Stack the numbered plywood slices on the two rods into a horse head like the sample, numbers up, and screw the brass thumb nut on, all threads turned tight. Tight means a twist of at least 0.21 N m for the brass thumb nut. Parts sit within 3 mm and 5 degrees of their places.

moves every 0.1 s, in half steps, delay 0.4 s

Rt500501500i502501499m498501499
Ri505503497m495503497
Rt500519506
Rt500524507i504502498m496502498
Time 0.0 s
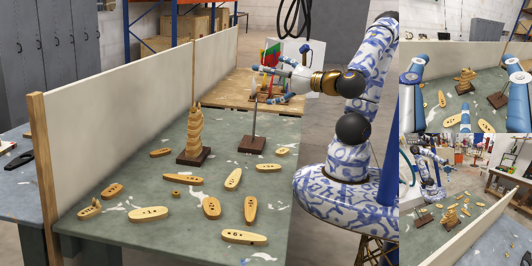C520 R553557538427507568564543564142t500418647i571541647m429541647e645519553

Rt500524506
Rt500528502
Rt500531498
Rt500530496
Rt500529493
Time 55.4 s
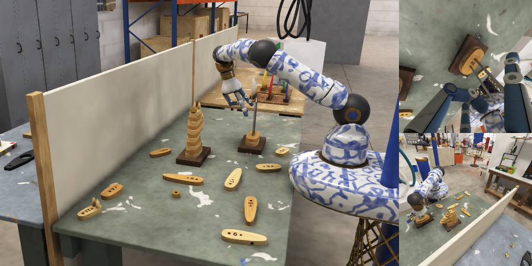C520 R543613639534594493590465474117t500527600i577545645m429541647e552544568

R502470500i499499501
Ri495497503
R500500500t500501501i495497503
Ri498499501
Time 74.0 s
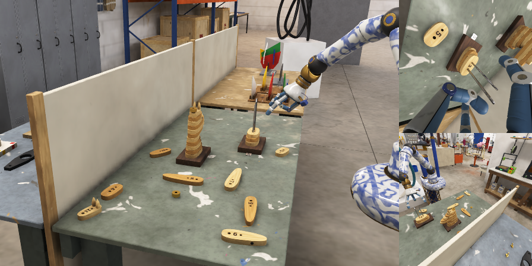C520 R584610624449585515418447523104t500527598i566538647m433538647e655515557

R509468489
hold
hold
R498498502500498500500
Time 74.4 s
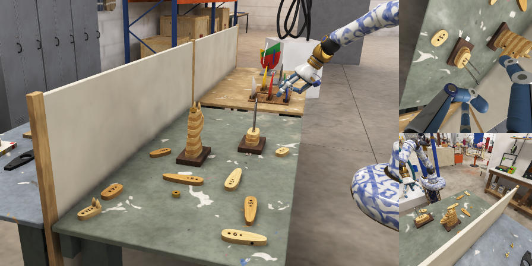C520 R590590616449585515418447523104t500527599i566538647m433538647e659506542

hold
R500500500t500500501
hold
B504500500
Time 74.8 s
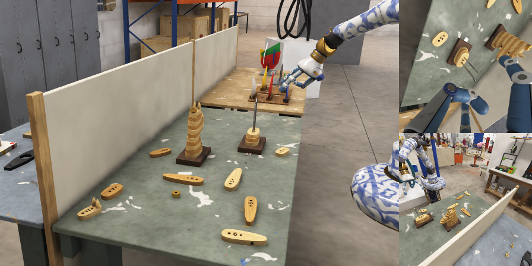C520 R591586615449585515418447523104t500527597i566538647m433538647e659505539

Rt500501502 B510501500
B516502500
B523503500
Rt500499498 B529504500
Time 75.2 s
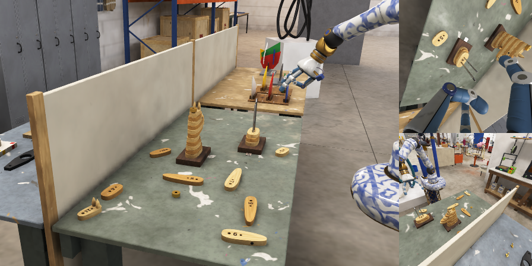C520 R591586615449585514418447523104t500527598i566538647m433538647e659505539

Rt500499497 B534504500
B538505500
B541505500
B543505500
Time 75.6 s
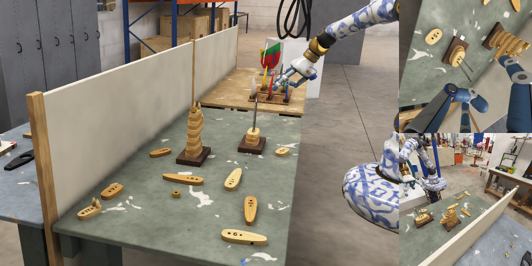C520 R585586616449585514418447523104t500528600i566538647m433538647e653505540

B544505500
B544506500
Rt500500501 B544506501
B542505501
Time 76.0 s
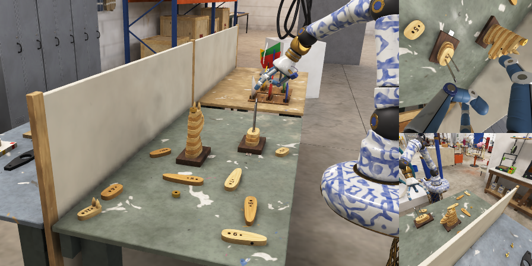C520 R566586619449585514418447523104t500527597i566538647m433538647e637505543

R500500500t500501502 B538504500
B534504500
Rt500501502 B529504500
B524503500
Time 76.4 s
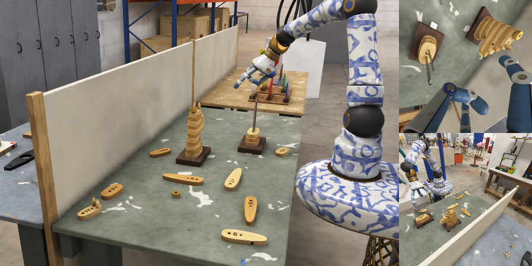C520 R546586622449585514418447522104t500527598i566538647m433538647e617505546

Rt500499498 B518502500
B511501500
hold
Rt500499499
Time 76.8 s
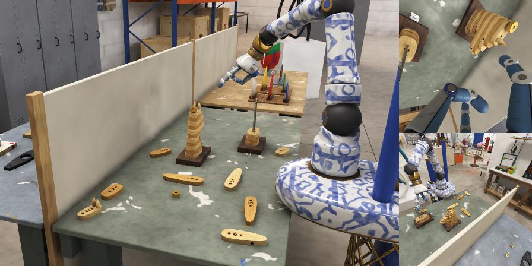C520 R532586625449585514418448522104t500528600i566538647m433538647e602505549

hold
hold
hold
Rt500501501
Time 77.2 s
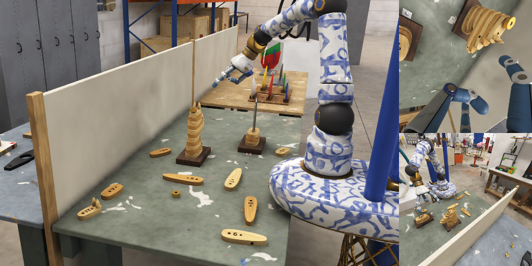C520 R528586626449585514418447522104t500527598i566538647m433538647e596505550

hold
Rt500501502
hold
Rt500501502
R496500498t500500501
R476498485t500499498
R450494469
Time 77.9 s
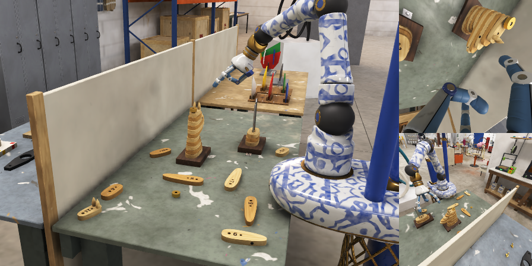C520 R528586626449585514418447522104t500527599i566538647m433538647e597505550

R429492456
R416494447t500500499
R417504441
R420512434500502498500
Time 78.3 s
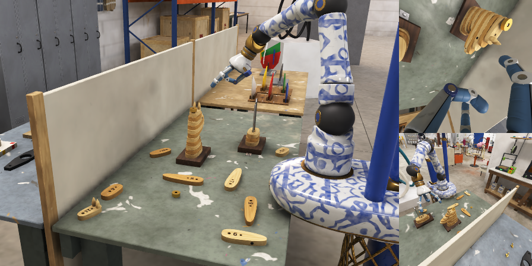C520 R525586623449585514418447522104t500527599i566538647m433538647e596505549

R426520430500504496500
R431528425497504494500t500500501
R435532425497506492500
R437532425497506492500t500500502
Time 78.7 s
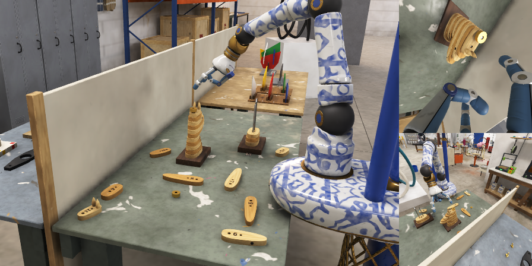C520 R507586611450585514418448523104t500527597i566538647m433538647e591504547

R439534422497508492500t500501502
R441538424497508490500
R443540424497508490500
R443540422495508491500t500499498
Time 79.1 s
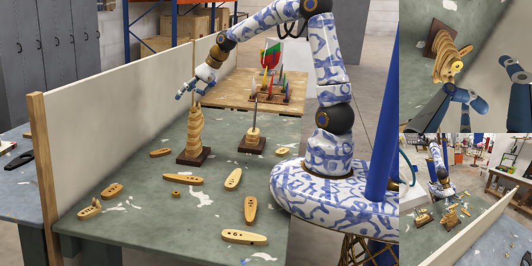C520 R492592595455588515416452527104t500527598i566538647m433538647e583505545

R443540422495508491500t500499497
R445542424497508490500
R445542424497508492500
R445542424495508494500
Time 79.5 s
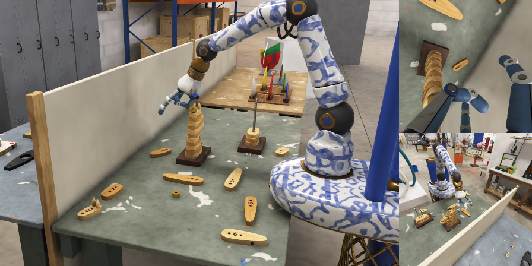C520 R479601578462591515415459533104t500528600i566538647m433538647e572508542

R445542424497506494500
R443544424498504496500t500500501
R441544424498502498500
R442544428
